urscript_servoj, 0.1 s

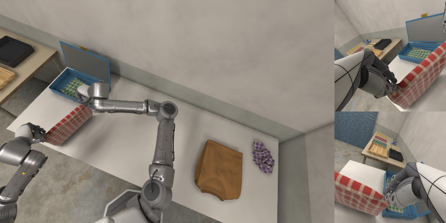R joints 68 61 -52 108 64 -62 52, 730 -181 1144, 8 22 -97, 96 26 14, 0, tips 18 48 133, 25 58 135, 6 58 135, -11 52 131. L joints 57 27 -33 119 30 -107 67, 658 62 1145, 14 -18 -97, -99 -3 -14, 0, tips 18 -45 134, 25 -59 136, 6 -57 135, -11 -52 132. Torso joints 756. Base. Camera 123 -185 1982, 30 -38 -87, -60 -79 14
servoj([1.1785, 1.0589, -0.9091, 1.8831, 1.1110, -1.0810, 0.9029]) # right
rq_move(255) # right
set_thumb([0.018, 0.048, 0.133]) # right
set_index([0.025, 0.058, 0.135]) # right
set_middle([0.006, 0.058, 0.135]) # right
set_ring([-0.011, 0.052, 0.131]) # right
servoj([0.9937, 0.4763, -0.5841, 2.0793, 0.5236, -1.8617, 1.1650]) # left
rq_move(255) # left
set_thumb([0.018, -0.045, 0.134]) # left
set_index([0.025, -0.059, 0.136]) # left
set_middle([0.006, -0.057, 0.135]) # left
set_ring([-0.011, -0.052, 0.132]) # left
set_torso([0.756])
set_base([0.000, 0.000, 0.0000])

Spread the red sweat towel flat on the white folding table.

servoj([1.1960, 1.0996, -0.8844, 1.9572, 1.1064, -1.1365, 0.9996]) # right
set_thumb([0.019, 0.063, 0.127]) # right
set_index([0.023, 0.048, 0.131]) # right
set_middle([0.006, 0.052, 0.133]) # right
servoj([1.0482, 0.5431, -0.5832, 2.1072, 0.6304, -1.8411, 1.2019]) # left
set_thumb([0.020, -0.062, 0.127]) # left
set_index([0.022, -0.045, 0.131]) # left
set_middle([0.006, -0.052, 0.132]) # left
set_base([0.000, 0.000, 0.0001])
